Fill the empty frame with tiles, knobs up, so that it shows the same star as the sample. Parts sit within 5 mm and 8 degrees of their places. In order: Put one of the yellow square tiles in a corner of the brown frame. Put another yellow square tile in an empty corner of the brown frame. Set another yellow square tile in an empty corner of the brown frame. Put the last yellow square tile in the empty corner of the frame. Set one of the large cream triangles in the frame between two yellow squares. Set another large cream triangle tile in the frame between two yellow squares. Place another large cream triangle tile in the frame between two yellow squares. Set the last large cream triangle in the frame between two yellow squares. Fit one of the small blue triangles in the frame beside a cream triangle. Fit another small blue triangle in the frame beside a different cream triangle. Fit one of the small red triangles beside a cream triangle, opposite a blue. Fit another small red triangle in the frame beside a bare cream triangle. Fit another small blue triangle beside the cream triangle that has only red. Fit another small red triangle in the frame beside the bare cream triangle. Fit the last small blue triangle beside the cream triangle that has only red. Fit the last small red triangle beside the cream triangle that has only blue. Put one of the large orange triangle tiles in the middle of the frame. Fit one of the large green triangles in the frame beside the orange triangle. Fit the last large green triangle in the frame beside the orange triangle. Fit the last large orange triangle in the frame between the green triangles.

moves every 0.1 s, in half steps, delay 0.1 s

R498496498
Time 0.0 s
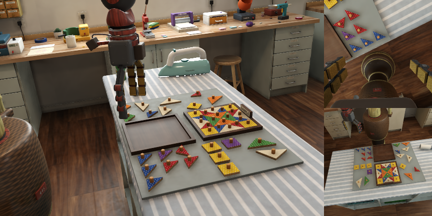C525 R475585443500600501482501402132e384467462

B503501500
B510504500
R500500500 B518507500
B526509500
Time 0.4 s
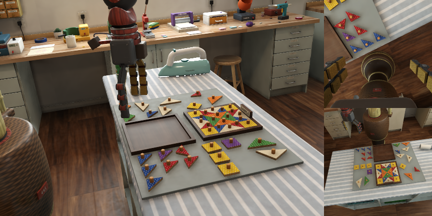C525 R478585443501600501482501402132e386467462

R502500502 B531511500
B533513500
B532512500
B528510500
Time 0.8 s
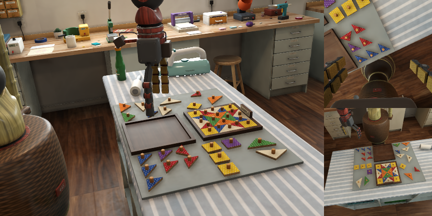C525 R493586446500600501482501402132e400468465

B521508500
B512505500
hold
hold
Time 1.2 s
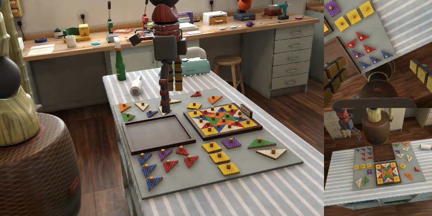C525 R501585448500600501482501402132e408467467

hold
hold
hold
R506504499500498500460
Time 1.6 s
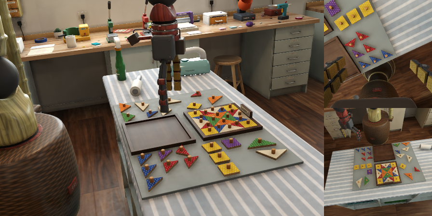C525 R500585448500600501482501402132e409467467

R508510499498496500460
R518522500498490500460
R531536502500486500500
R543546503500484500500
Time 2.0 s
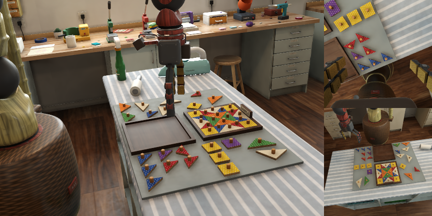C525 R504589448500600500487500401132e412469466

R547552502500482500500
R549552502502480498460
R547552502502480498460
R547552502500480498460
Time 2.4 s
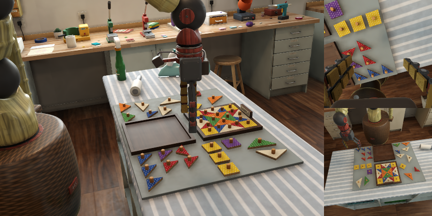C525 R515602449499600500501500400106e426475465

R547554504500480498460
R547554504500482498460
R549554502500482498460
R549554502500480498460
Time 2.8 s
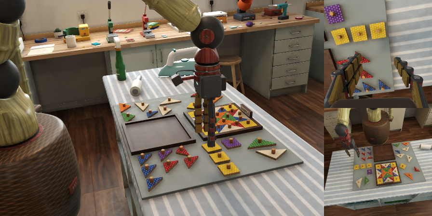C525 R526614450499600500516500401069e439484464

R547554502502480498460
R543550503502482498468
R536546502500486498500
R527536503500490498500
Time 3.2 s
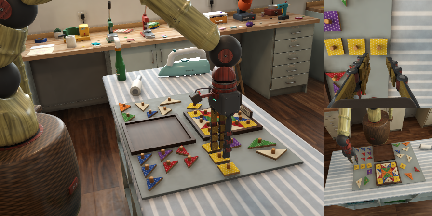C525 R537626451499600500530501405033e451495463

R514524502500492498500
R504508500
hold
R498496496
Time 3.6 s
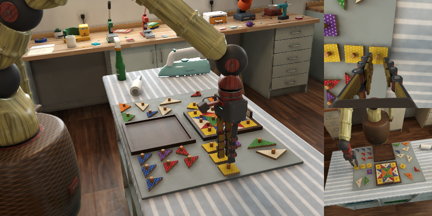C525 R540631451499600500534500406023e455500463

hold
hold
hold
R496494498
hold
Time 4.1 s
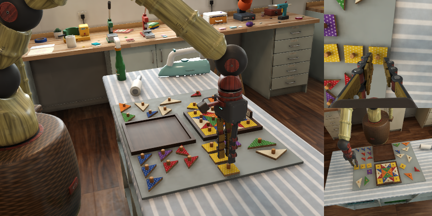C525 R540632451500600500534500406023e455500463

hold
R498496498
hold
hold
R500510498
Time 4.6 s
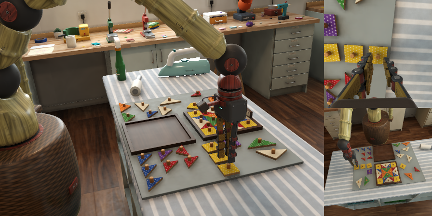C525 R540631451500600500534500406023e455499463

R502522500
R502528500
R500522498500500498477
R498514498
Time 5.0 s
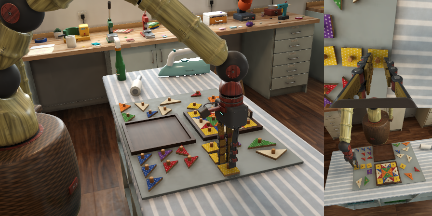C525 R541636451499600500534500406023e457502463

R496504498
hold
R498498498
hold
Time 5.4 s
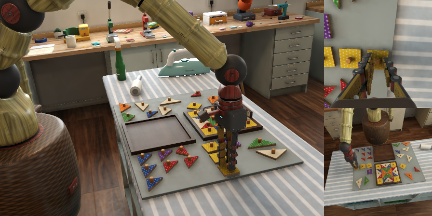C525 R540638451500600500534500406018e458503463

hold
hold
hold
R498476498
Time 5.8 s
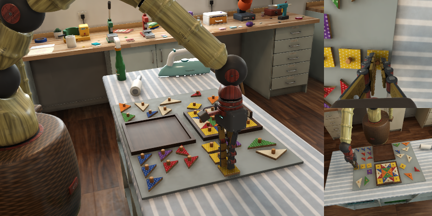C525 R541638451500600500534500406009e458503463

R496458500
R487450506
R471458514
R451470526
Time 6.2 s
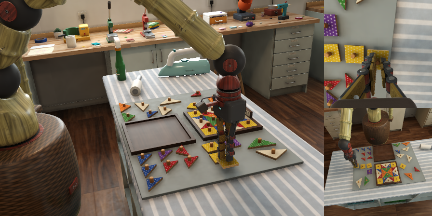C525 R539631452501600500534499406008e455499463

R430482539
R411490551
R400494556
R396496559
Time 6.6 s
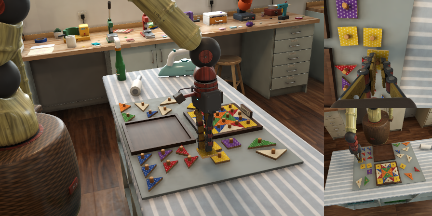C525 R523628462501600499534499406008e444490468

R398496559
R398498559
R398498559
R398498559
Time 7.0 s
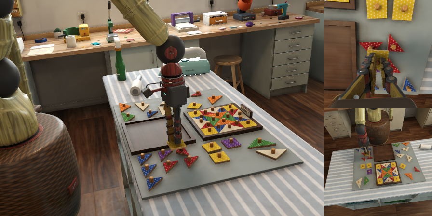C525 R501628475501600499534499406008e431481474

R398500557502502502500
R408502551
R421504544
R444506533
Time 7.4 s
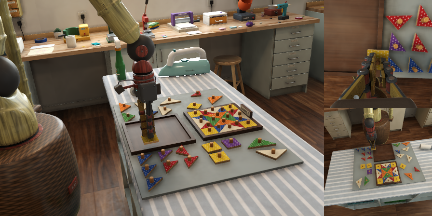C525 R480628487501600499533499406008e418475479

R464506520
R483504508
hold
hold
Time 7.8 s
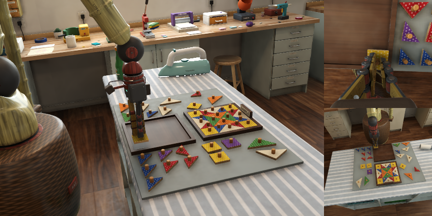C525 R473630491500600500533500406008e414474481

hold
R496506500500498500500
R496518498500496500500
R498524498
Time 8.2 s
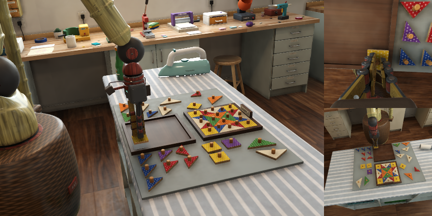C525 R473631491500600500534500406008e415475481

R500522498
R498516498
R496508497
R493502495
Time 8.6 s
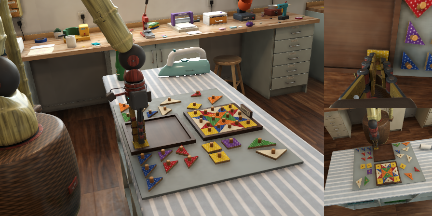C525 R473636491500600500535500406008e419477482

R493500493502500500514
hold
R498498496500500500500
hold
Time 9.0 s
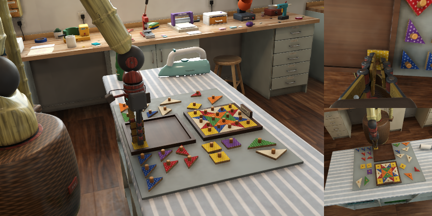C525 R473637490500600501535501406008e419478481

hold
hold
hold
hold
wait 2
